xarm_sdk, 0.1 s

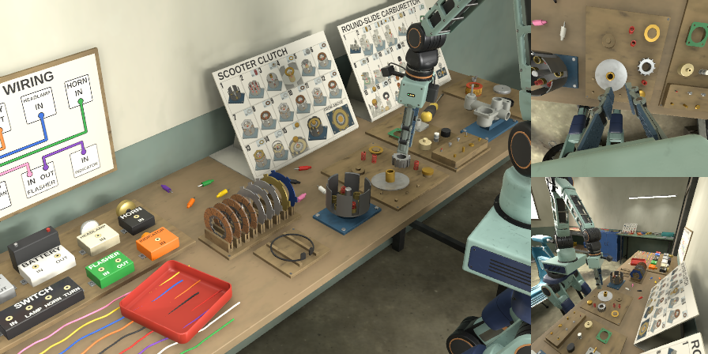R 396 -175 943, 8 2 -100, 21 -98 0, 28. Base. Camera -227 1211 1778, 52 -67 -53, -80 -60 -2
arm.set_servo_cartesian([395.6, -175.3, 943.1, 179.9, -4.7, 12.1])
arm.set_gripper_position(173)
base.move(0.0, 0.0, 0.0)

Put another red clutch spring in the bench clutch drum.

arm.set_servo_cartesian([389.2, -227.1, 933.0, 180.0, -8.7, 10.1])
base.move(-0.1, -0.2, 0.0)
